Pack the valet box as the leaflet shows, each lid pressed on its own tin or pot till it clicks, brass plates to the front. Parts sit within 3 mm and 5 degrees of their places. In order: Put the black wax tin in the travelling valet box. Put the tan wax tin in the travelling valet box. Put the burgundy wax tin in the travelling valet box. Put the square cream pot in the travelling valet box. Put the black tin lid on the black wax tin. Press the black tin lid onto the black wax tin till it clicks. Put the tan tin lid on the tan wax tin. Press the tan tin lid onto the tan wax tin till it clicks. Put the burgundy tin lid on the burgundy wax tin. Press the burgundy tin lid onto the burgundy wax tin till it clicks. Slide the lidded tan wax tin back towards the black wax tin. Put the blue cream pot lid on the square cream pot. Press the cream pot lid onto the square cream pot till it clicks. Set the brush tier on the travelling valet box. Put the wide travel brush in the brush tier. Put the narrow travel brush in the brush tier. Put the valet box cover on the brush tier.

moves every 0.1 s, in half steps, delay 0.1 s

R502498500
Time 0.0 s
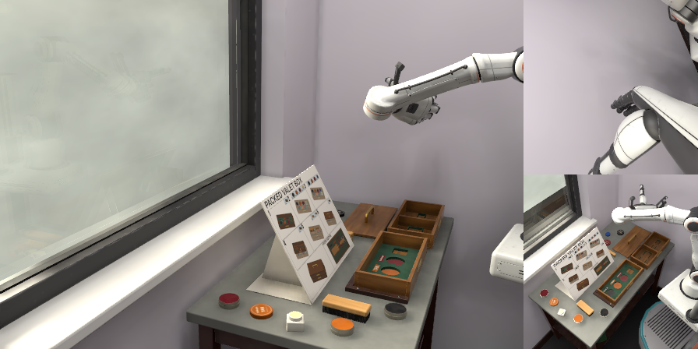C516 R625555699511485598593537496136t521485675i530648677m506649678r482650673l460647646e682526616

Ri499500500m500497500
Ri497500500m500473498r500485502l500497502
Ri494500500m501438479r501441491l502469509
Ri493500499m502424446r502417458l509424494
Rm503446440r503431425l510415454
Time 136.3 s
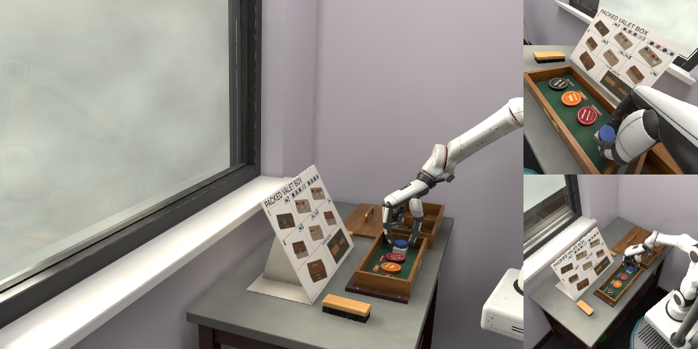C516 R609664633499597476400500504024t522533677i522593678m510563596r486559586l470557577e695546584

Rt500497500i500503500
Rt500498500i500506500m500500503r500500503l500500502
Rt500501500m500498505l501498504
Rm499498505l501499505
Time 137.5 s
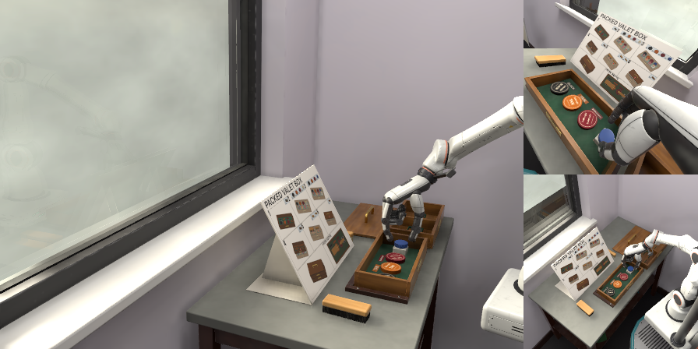C516 R608660632499597476400500504028t522532677i522601678m509562605r486558593l470556584e697545581

Rt500504500i500497500
Rt500510500i500491500
Rt500513500i500488500
Rt500512500i500487500
Rt500505499i500495499
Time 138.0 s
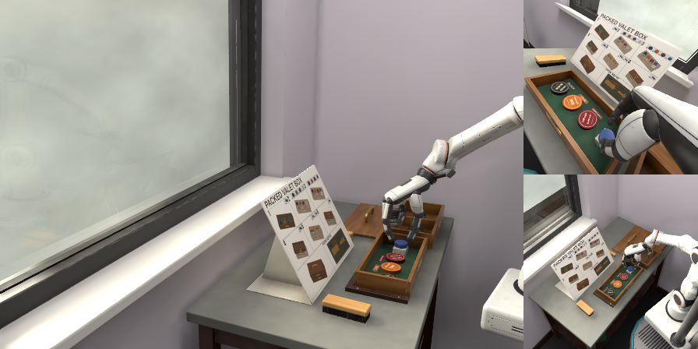C516 R608660632500597476400500504015t522541677i522593678m509562605r486557594l470556584e697545581

Rt501517495i502483495m500500497r500501497l501500497
Rt500503499i500496499m500500501r499500500l501500500
R502504500t501511497i502488497m500500498r500500498l500500498
R502510500t502516494i503484494m500500495r500500496l500500497
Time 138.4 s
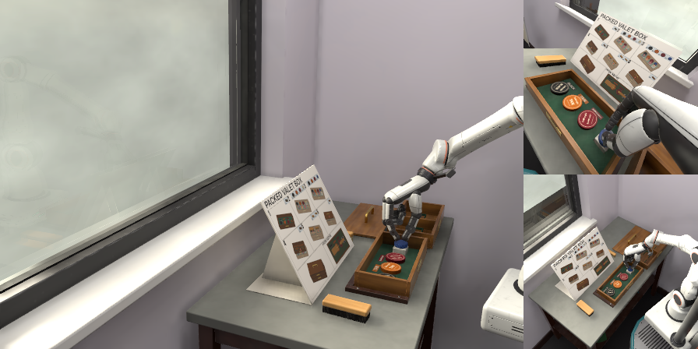C516 R608660632500597476400500504000t522555674i523578676m509562604r486557592l470556583e697545581

R500514500t499498501i499503501m500500501r500500501l500500501
R500516500t499490503i498510503m500500503
Rm500500503r500500503
Rt498489503i498509503m500500501r500500501
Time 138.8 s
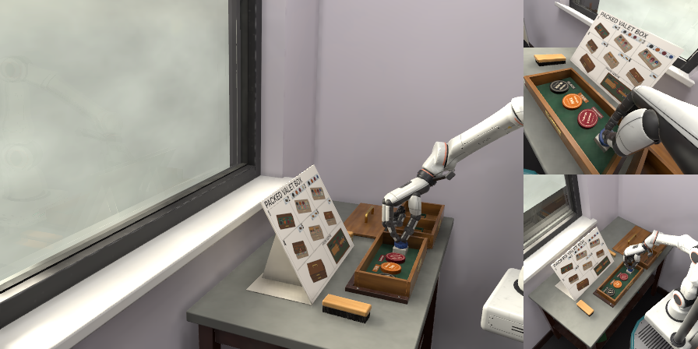C516 R608662632499597476400500504000t523557674i523577676m509562604r486557592l470555584e696545582

Rt498487504i499509503
Rt497485504i498510503
R504508499t497482504i498513503
R504488501t497475503i497519502
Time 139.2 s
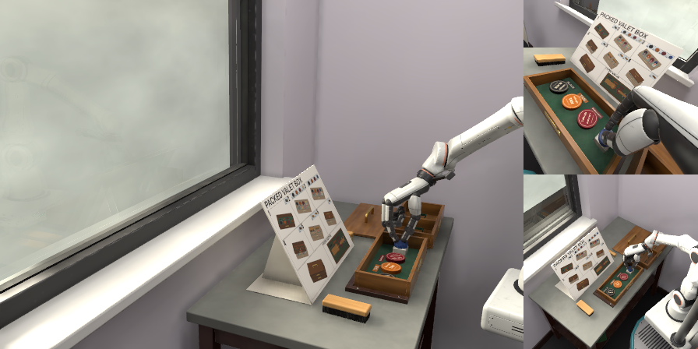C516 R608662632499597476400500504000t523555675i523581677m509562605r486557593l470556584e696545582

R503464503t497468502i498519500
R503446505t499478499i500511499
R503448505t501497499i501504499
R501470502t501507499
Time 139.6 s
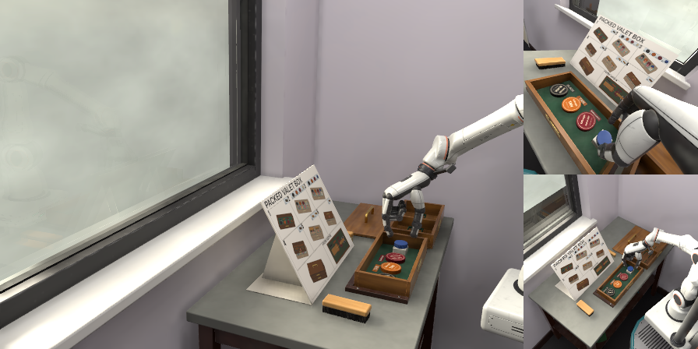C516 R608655633499597477400500504036t520524678i521602679m509562605r486557593l470556584e698545579

Rt501508500i500499500
hold
hold
hold
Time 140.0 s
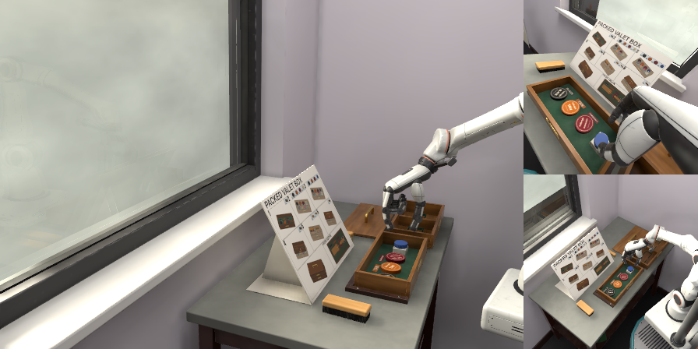C516 R608652633499597476400500504029t521531677i522602678m509562605r486557593l470556584e699545578

Rt500496501i500507501m499500506
Rt500481502i501517502m498503527
Rt500465501i504534501m497532559
Rt500461498i508533499m498578563
Rt500472496i509525497m501573539
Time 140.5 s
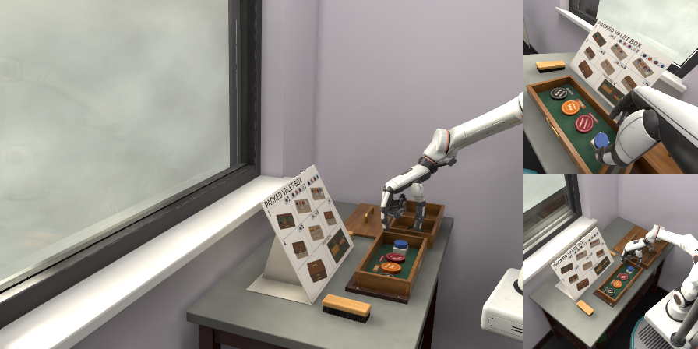C516 R608652633500597476400500504061t521512679i523622681m507567639r486557593l470556584e699545578

Ri508513497m503543510
Rm503521500
Rm501512500
hold
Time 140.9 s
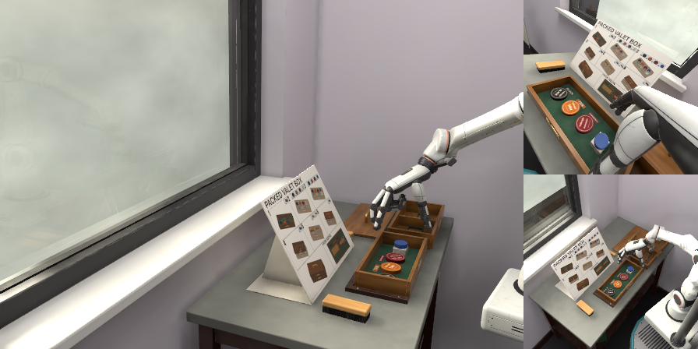C516 R608652633500597476400500504136t521485675i533648677m509641678r486557593l470556584e699545578

hold
hold
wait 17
R499482504500508500500t500508502i500495501m500497500
R498466508500518498500t500513502i500489501m500492500
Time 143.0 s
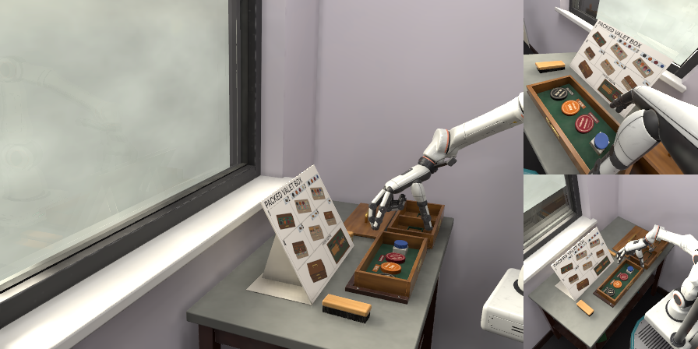C516 R608651633499597476400501504136t521484675i534648677m509649678r486557593l470556584e699545578

R499468512499526498500t500515501i500486501m500488500
R496482516499532498500t500511500i500489500m500488500
R496494518499536498500t500509500i500489500m500488500
R496498518499536498500t500511500i500490500m500488500
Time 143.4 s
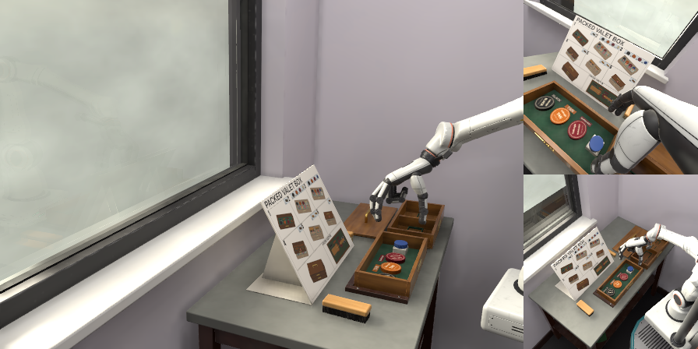C516 R607646636496597475403503525110t521502677i534632678m509635678r486557593l470556584e703546574

R498500518499536498500t500512500i500489500m500488500
R499502520499536498500t500510500i500489500m500488500
R503502521499536498500t500509500i500489500m500488500
R505500524499536498500t500509500i500489500m500488500
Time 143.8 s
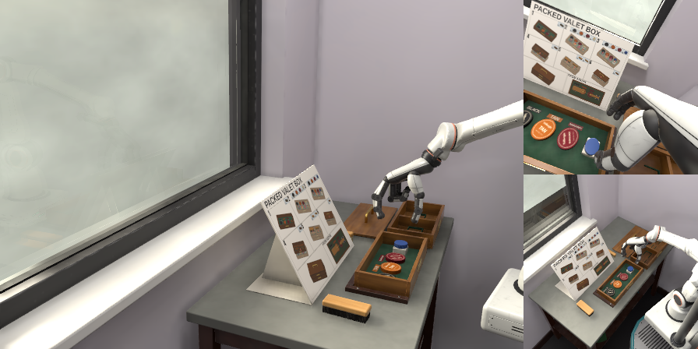C516 R607647641492596475414506551082t521515677i534617678m509619678r486557593l470556584e705546571

R506498526499536498500t500509500i500488500m500488500
R510498527498536500500t500509500i500488500m500488500
R513500530498536500500t500509500i500487500m500488500
R517498533498536500500t500510500i500493500m500488500
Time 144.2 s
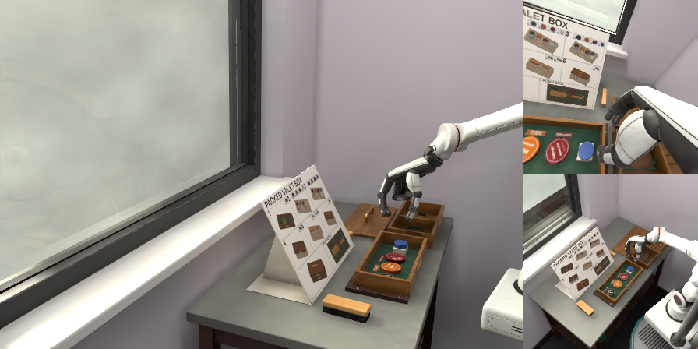C516 R608646646486596475431508572055t521526677i534602678m509603678r486557593l470556584e707546569

R519498533498536500500t500511500i500493500m500494500
R519498533498534500500t500501500i500498500m500499500
R520498536500534498500t501508498i499492498m500495498r500500499l501500499
R524496538500536498500t500503500i500499500m500498500r500500501l501500500
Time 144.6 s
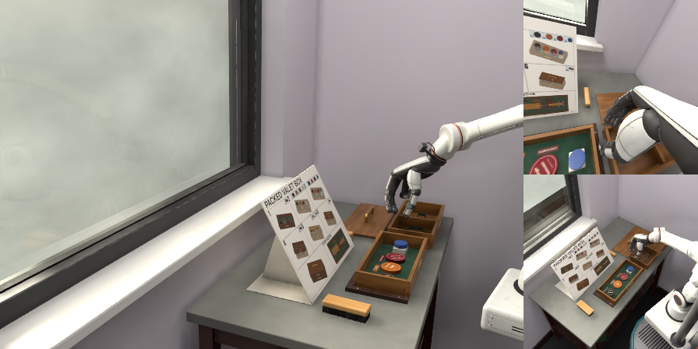C516 R612646654479595477453510587039t521535677i534594678m509596678r486557593l470556584e708547567

R525496541498538500500t500506499i500497499m500498499r500501500
R527496541498536500500t501514497i499494499m500494498r500501497l500501497
R529498542500536500500t500502500i500500499m500499500r499500500l500500501
R531500542502536500500t500497501i500504501m500502501r500499501
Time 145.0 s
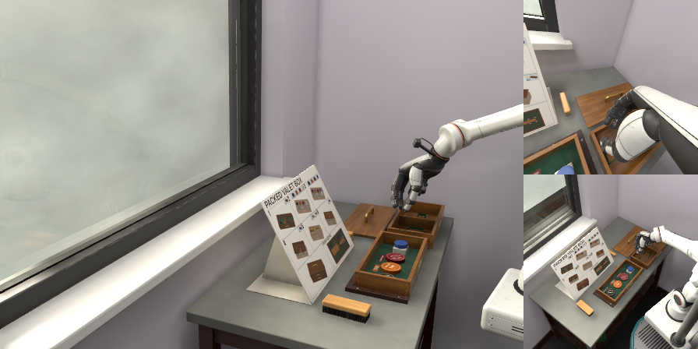C516 R617645662473595482479512597020t522547675i533588677m509589676r486558592l470556583e708547567

R533502543502536499500l500499502
R535502543503536497500
R538502546505536497500
R542506549505536495500t500499500
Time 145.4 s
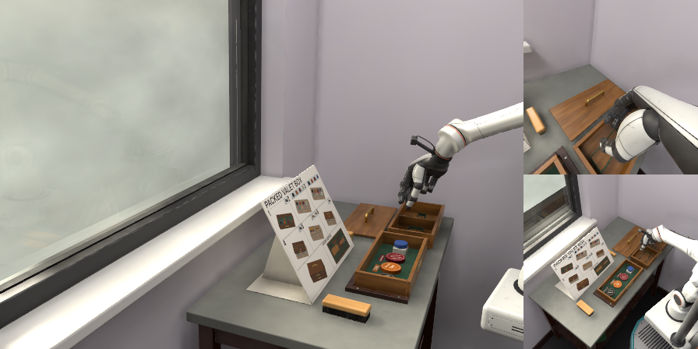C516 R624646672469595491505511599031t522541676i533593678m509593677r486557594l469555585e707547568

R547512552508536494500
R551518553510536492500
R548528548510532492500
R541538543508526492500
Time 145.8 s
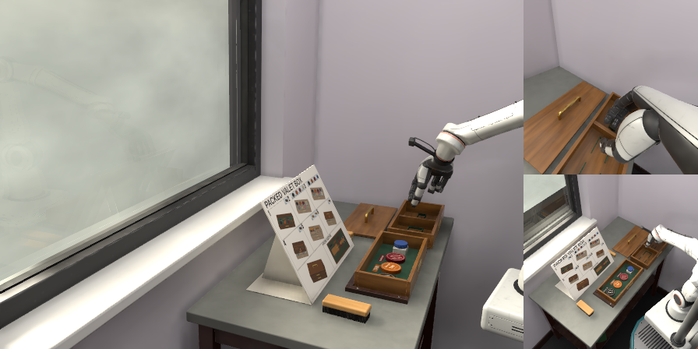C516 R634648684472596504531505595032t521540676i533593678m509593678r486557594l469555585e704546571

R527542527506516493500
R513538513505510495500
R507522504
hold
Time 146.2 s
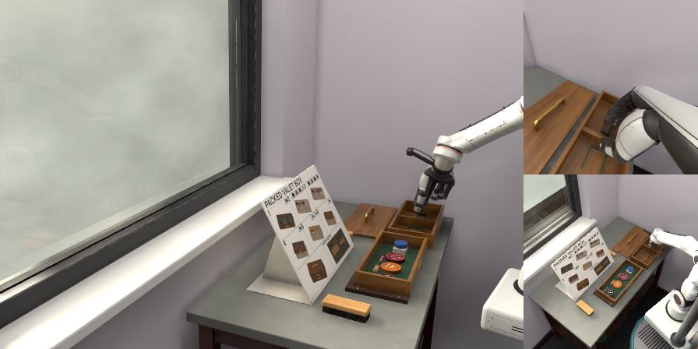C516 R639657689476596510541501591032t521540676i533593678m509593678r486557594l469555585e700545577

R502500499
R500500500
R500502500
R500514500498500500500
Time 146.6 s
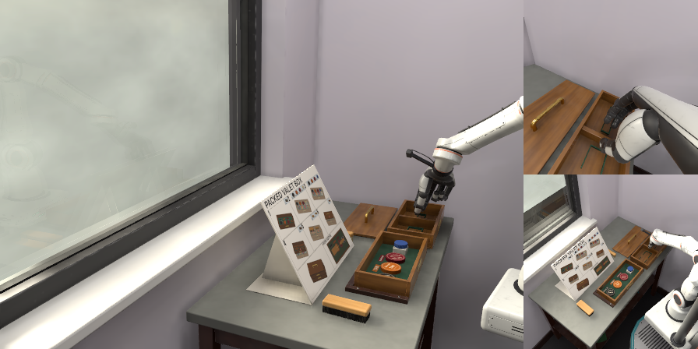C516 R639657689476597511542500591032t521540676i533593678m509593678r486557594l469555585e699545578

R499528498
R499532498499500498500
R499526498
R500522500
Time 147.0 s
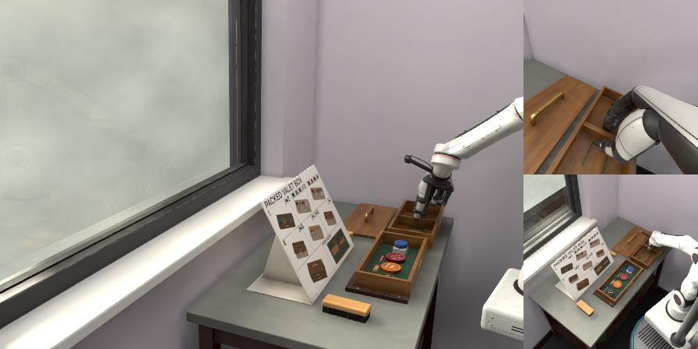C516 R639663689478597510542500591032t521540676i533593678m509593678r486557594l469555585e697545580

R502522499
R502522499
R500520500
R500512500
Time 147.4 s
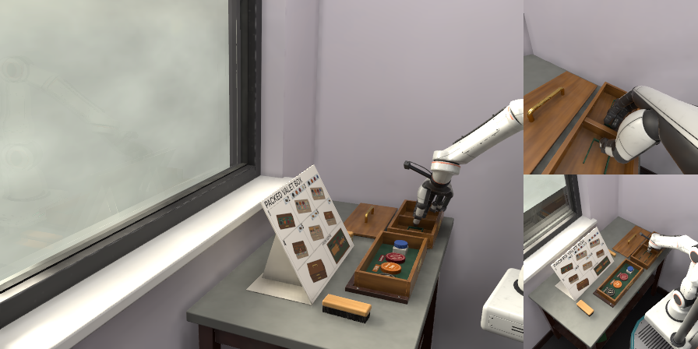C516 R639667689478597510542500591032t521540676i533593678m509593678r486557594l469555585e695545583

hold
hold
hold
Rt500502500i500497500m500498500
Rt500504500i500495500m500496500
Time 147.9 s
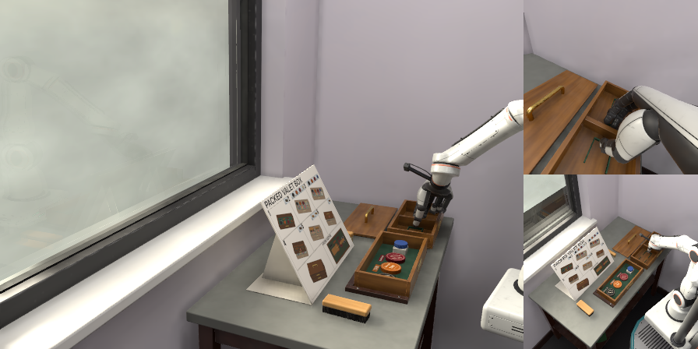C516 R639669689478597510542500591032t521540676i533593678m509593677r486557594l469555585e695546584

Rt500504500i500495500
Rt500504500i500495500m500496500
Rt500504500i500495500m500496500
Ri500495500m500496500
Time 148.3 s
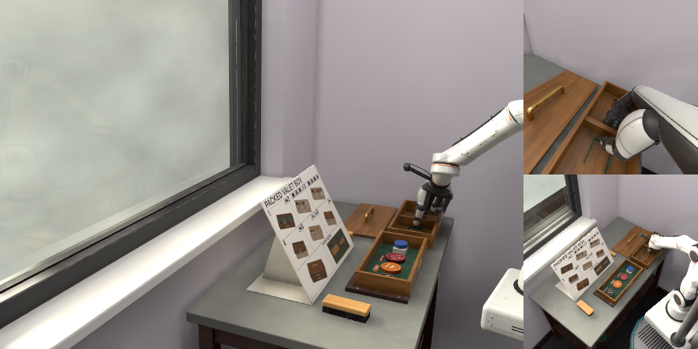C516 R639669689478597510542500591021t522545676i533587678m509588678r486557594l469555585e695546584

Rt500504500i500494500m500496500
Rt500504500i500494500m500496500
Ri500499499m500496500
Rt499504500i500500499m500496500
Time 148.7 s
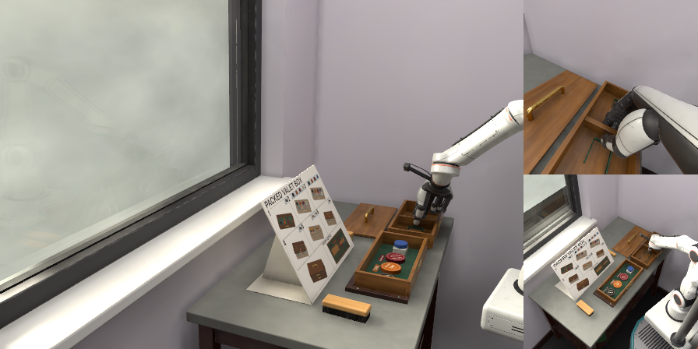C516 R639668689478597510542500591011t522550676i534582679m509583678r486557594l469555585e695546584

Rt499504500m500495500
Rt499500500i500499500m500499500
Rt501508497i499495498m500496497r500501498l501501498
Rt502517494i498490497m499492495r500500496l501501496
Rt503523491i498488496m499488494r500500496
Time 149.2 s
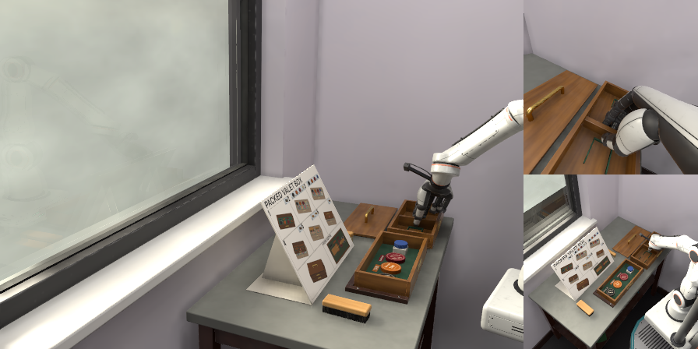C516 R639668689478597510542500591009t521551676i534582678m509582678r486557593l470555584e695546584

Rr500500496l501501496
Ri498488496r500500496l501501496
Rr500501496
Rr500501496l500501497
